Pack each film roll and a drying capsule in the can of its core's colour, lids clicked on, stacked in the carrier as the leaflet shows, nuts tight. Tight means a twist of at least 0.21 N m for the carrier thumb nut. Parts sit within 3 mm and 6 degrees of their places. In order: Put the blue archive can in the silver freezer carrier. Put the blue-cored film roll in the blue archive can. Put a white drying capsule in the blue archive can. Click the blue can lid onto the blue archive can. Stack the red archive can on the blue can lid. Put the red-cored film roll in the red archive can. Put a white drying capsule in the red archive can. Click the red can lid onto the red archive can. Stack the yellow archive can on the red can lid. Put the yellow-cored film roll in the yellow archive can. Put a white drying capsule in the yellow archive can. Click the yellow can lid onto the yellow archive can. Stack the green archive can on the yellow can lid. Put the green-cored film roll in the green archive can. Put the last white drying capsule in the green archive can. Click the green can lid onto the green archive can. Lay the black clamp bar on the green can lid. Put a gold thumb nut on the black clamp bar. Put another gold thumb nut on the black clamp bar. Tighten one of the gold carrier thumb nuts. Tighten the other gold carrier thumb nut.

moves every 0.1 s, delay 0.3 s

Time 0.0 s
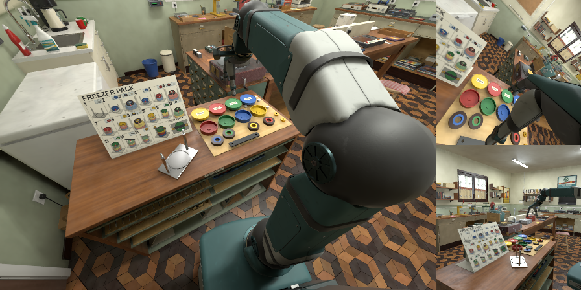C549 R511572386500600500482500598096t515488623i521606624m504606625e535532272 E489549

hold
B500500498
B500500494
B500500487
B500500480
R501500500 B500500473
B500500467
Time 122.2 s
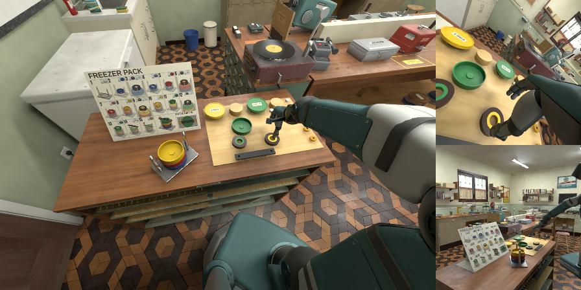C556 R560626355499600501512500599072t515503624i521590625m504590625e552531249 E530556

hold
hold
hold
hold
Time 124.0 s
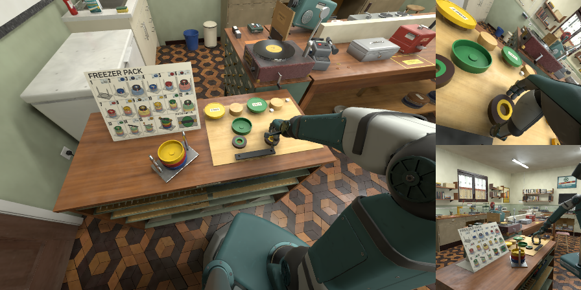C556 R563643355500600500513500599070t515504624i521589625m504590625e554533260 E530556

Rt500502500i500498500m500500499
Rt500507500i500495500m500500499
Rt500511500i500493500m500499499
R500498500t500513500i500493500m500497500
R500487500m500496500
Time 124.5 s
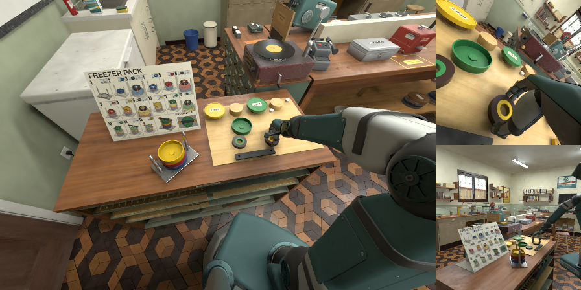C556 R563643355500600500513500599063t515507624i521585625m504585625e554533260 E530556

R499475500i499492500
R493466499500498500500m500495500
R483462500500496500500
R468467499499493500500
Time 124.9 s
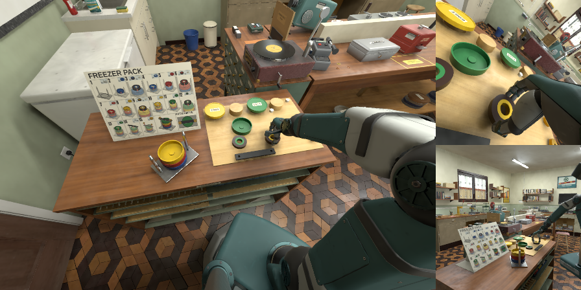C556 R563640355500600500513500599061t515509624i522585625m504585625e554533258 E530556

R455475497499490500500
R448480494500488500500
R447481492500488500500
R447481490500488501500
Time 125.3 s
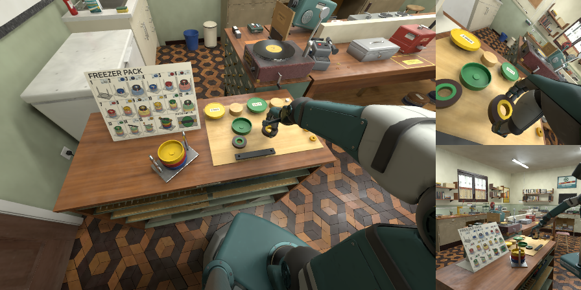C556 R553625355500600500504500600061t515509625i521584625m504584625e552531249 E530556

R446482487500487501500
R446482484500487500500
R448481482500487501500
R448481480500488501500
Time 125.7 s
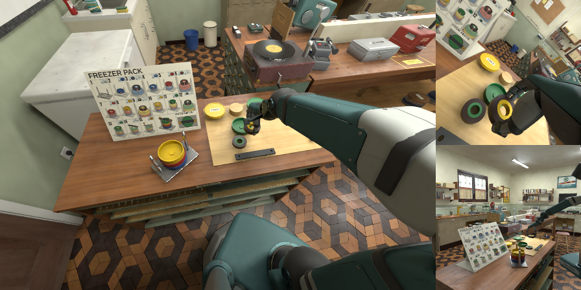C556 R531616351500600500486500599061t515509625i521584625m504584626e550530243 E530556

R448482478499487501500
R447485480499487500500
R445488483500487501500
R443493486500487501500
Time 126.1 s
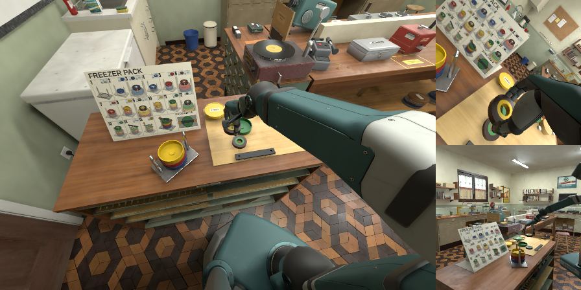C556 R510608344500600501467500594061t515509625i521584625m504584626e550530238 E530556

R442497488499488501500
R441500488499488501500
R442501487500488501500
R444500485500489501500
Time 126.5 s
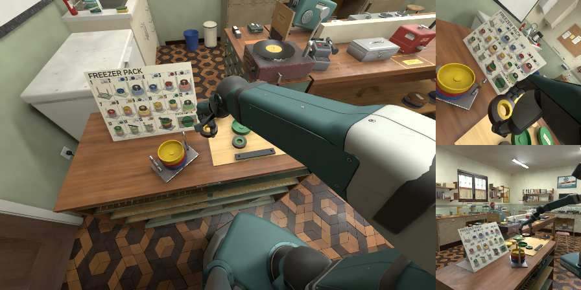C556 R487604338501600500449500586061t515509625i521584625m504584626e548530239 E530556

R448500483500490501500
R458501484500491501500
R469501487500494501500
R482501492500497501500
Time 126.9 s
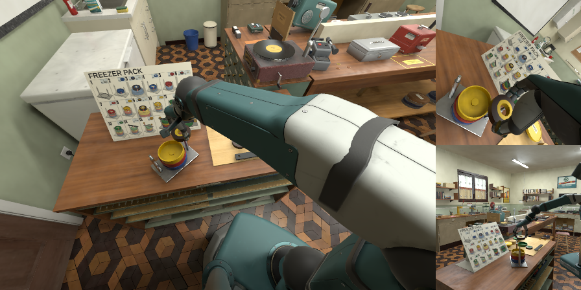C556 R464603333501600500435501576061t515509625i521584625m504584626e542531247 E530556

hold
hold
hold
hold
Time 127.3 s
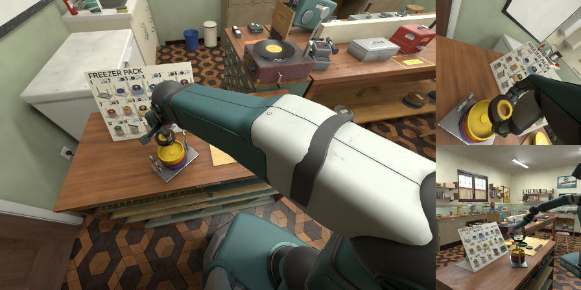C556 R453604329500600500429500571061t515509625i521584625m504584626e537532249 E530556

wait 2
R500509500
R500520500
R499531501
R499536501
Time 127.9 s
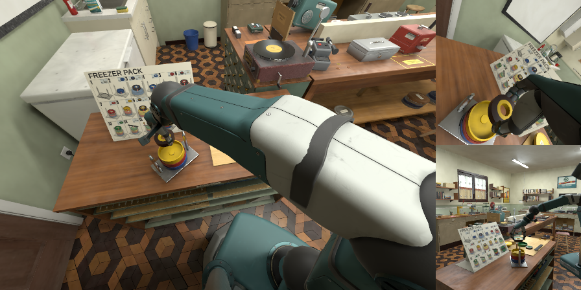C556 R452604328500600500430500571061t515509625i521584625m504584626e537532249 E530556

R499532500
R500525499
R500518500
R500513500
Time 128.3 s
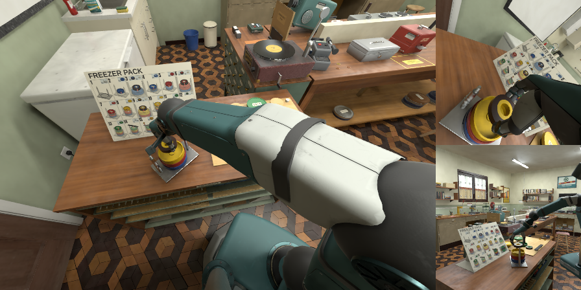C556 R452616329500600500430500571061t515509625i521584625m504584626e534533252 E530556

R500507500
hold
hold
hold
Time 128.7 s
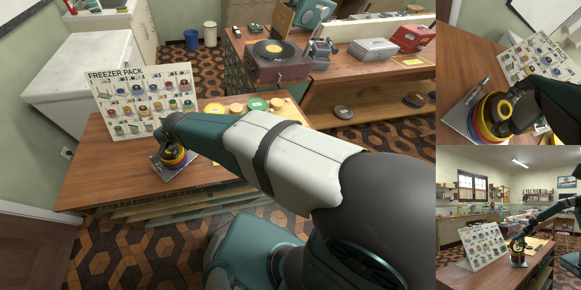C556 R452625329500600500429500571061t515509625i521584625m504584626e531534255 E530556

Rt501506500i500496500m500498500
Rt500499500i500499500m500499500
Rt500498500i500502500m500502500
Rt500497500i500504500m500504500
Rt500498500
